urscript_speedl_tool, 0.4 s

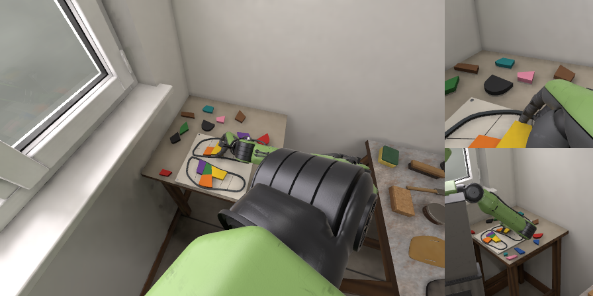R -13 660 457, -53 84 10, 20 1 98, 44, tips 15 5 124, 15 85 125, 7 43 71, -10 40 63. Base. Head -49 56. Camera 697, 0 82 57, 100 0 0

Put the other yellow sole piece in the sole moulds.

speedl(in_tool([-0.006, 0.001, 0.010, 0.00, 0.00, 0.00]), a=5)
rq_move(175)
set_thumb([0.000, 0.000, 0.000])
set_index([0.000, 0.000, 0.000])
set_middle([0.000, 0.000, 0.000])
set_ring([0.000, 0.000, 0.000])
set_base([0.000, 0.000, 0.000])
set_head([0.00, 0.00])
